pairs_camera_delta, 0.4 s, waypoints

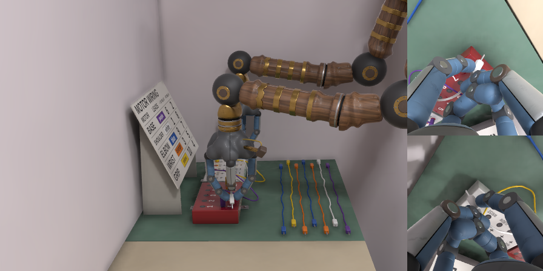R 131 33 1874, 4 98 22, -18 22 -96, 0, tips 0 17 150, 14 1 179, 0 -24 112, -14 0 178. L 75 155 1434, 4 95 30, -6 30 -95, 0, tips 0 -17 151, 13 0 178, 0 24 112, -14 1 179. Base. Camera 600, -6 -97 -25

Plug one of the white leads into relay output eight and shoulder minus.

R: position x=-6 y=-44 z=-55 rotation rx=-8.1 ry=+11.6 rz=+8.0 thumb thumb_x=+0 thumb_y=+3 thumb_z=-3 index index_x=-7 index_y=+0 index_z=-4 middle middle_x=+0 middle_y=-2 middle_z=+1 ring ring_x=+7 ring_y=+0 ring_z=-4 | L: position x=+5 y=-62 z=+15 rotation rx=+8.9 ry=-13.7 rz=-1.1 grip=+1 thumb thumb_x=+0 thumb_y=-3 thumb_z=-3 index index_x=-7 index_y=+0 index_z=-3 middle middle_x=+0 middle_y=+2 middle_z=+1 ring ring_x=+7 ring_y=+0 ring_z=-4 | base forward=+0 left=+0 turn_left=+0.0
